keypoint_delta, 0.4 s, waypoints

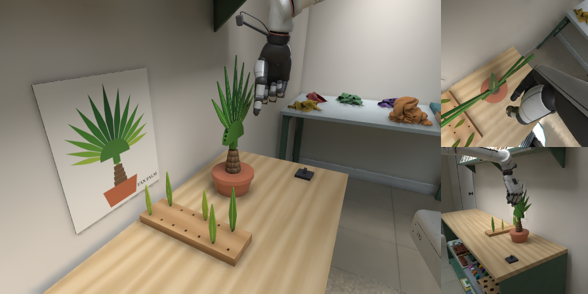R 113 210 775, -20 86 -47, 11 50 86, 4, tips 21 48 176, 23 85 178, 9 62 105, -14 57 94, -31 55 84. Base. Camera 1315, 0 40 91, 100 1 0

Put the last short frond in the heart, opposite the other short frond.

R425541354534533553554522561t500500500i500500500m500500500r500500500l500500500
